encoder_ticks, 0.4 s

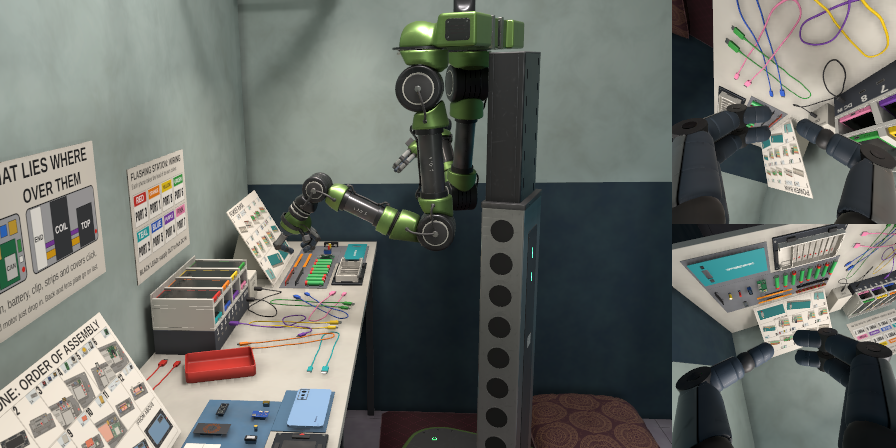R joints 56 3 131 27 -95 -136, 420 -454 346, 57 46 -68, -40 88 26, 19, tips 0 -19 130, 12 17 131, -12 18 130. L joints 15 -13 128 3 -76 -137, 453 241 206, 23 -44 -87, 70 69 -17, 24, tips 0 21 130, 12 -20 130, -12 -20 130. Torso joints 729. Base. Camera -522 1917 735, 44 -87 -23, -89 -45 -3
2687,2085,3543,2359,968,503,19,0,-19,130,12,17,131,-12,18,130,2213,1905,3501,2084,1184,489,24,0,21,130,12,-20,130,-12,-20,130,729,0,0,2048

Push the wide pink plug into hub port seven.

2687,2085,3543,2359,968,503,19,0,-19,130,12,18,131,-12,18,130,1937,1894,3373,1944,1346,508,24,0,20,130,12,-20,130,-12,-20,130,729,0,0,2048
